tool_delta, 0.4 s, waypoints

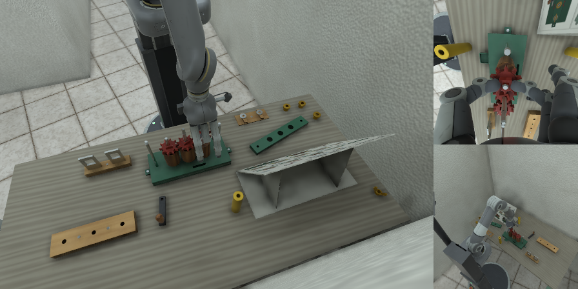R -54 611 466, -1 100 1, 30 1 -95, 18, tips 0 -22 158, 30 95 176, 0 19 159, -30 94 176. Base. Camera 781, 0 83 56, 100 0 0

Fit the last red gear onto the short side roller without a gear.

R501500521500500500485t500509495i500501499m500485491r500500500 B500500500
